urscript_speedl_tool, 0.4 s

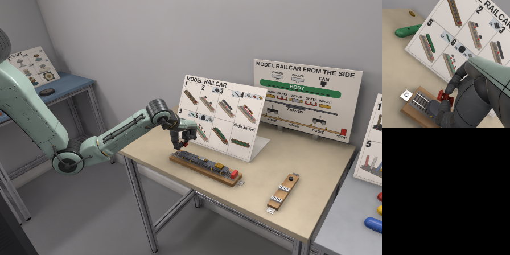R -103 649 967, 1 100 3, 58 -3 81, 7, tips 23 37 128, 24 72 131, 8 54 76, -13 51 67. Base. Camera 723, -6 51 86, 99 12 0

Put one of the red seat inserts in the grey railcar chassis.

speedl(in_tool([-0.123, -0.023, 0.046, 0.00, -0.01, 0.19]), a=5)
rq_move(255)
set_thumb([0.000, 0.000, 0.000])
set_index([0.000, 0.000, 0.000])
set_middle([0.000, 0.000, 0.000])
set_ring([0.000, 0.000, 0.000])
set_base([0.000, 0.000, 0.000])
